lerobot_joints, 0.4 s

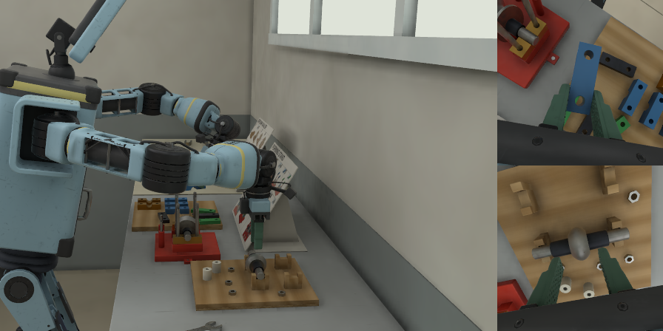R joints 94 51 -89 89 85 -85 46, 509 -326 122, 0 -1 -100, -14 -99 1, 47. L joints 107 27 -110 75 -56 91 -125, 457 165 157, -48 -11 -87, -22 98 0, 28. Torso joints 501. Base. Camera 70 -1742 648, 27 94 -22, 96 -27 3
{"right_j1.pos": 93.6, "right_j2.pos": 50.6, "right_j3.pos": -89.1, "right_j4.pos": 88.8, "right_j5.pos": 84.6, "right_j6.pos": -85.2, "right_j7.pos": 46.4, "right_grip.pos": 43, "left_j1.pos": 107.2, "left_j2.pos": 27.5, "left_j3.pos": -109.5, "left_j4.pos": 75.4, "left_j5.pos": -56.1, "left_j6.pos": 91.2, "left_j7.pos": -124.7, "left_grip.pos": 25, "t1.pos": 501.1, "forward.pos": 0.0, "left.pos": 0.0, "turn_left.pos": 0.0}

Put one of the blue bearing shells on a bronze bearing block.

{"right_j1.pos": 93.4, "right_j2.pos": 50.5, "right_j3.pos": -89.2, "right_j4.pos": 88.7, "right_j5.pos": 84.6, "right_j6.pos": -85.1, "right_j7.pos": 46.4, "right_grip.pos": 43, "left_j1.pos": 109.6, "left_j2.pos": 13.6, "left_j3.pos": -106.2, "left_j4.pos": 75.0, "left_j5.pos": -54.1, "left_j6.pos": 95.2, "left_j7.pos": -125.3, "left_grip.pos": 14, "t1.pos": 501.9, "forward.pos": 0.0, "left.pos": 0.1, "turn_left.pos": 0.0}
